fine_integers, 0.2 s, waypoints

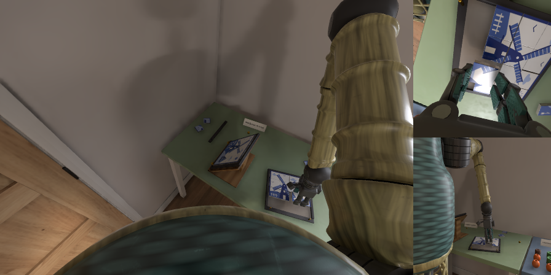R 369 -490 70, -5 -12 -99, 90 -43 0, 49. Camera 127 -11 883, 63 -8 -77, -12 -99 0
36902,-49017,7011,25929,16414,-1659,4909

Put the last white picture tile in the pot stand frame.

36669,-48870,6200,25727,16721,-1624,4330
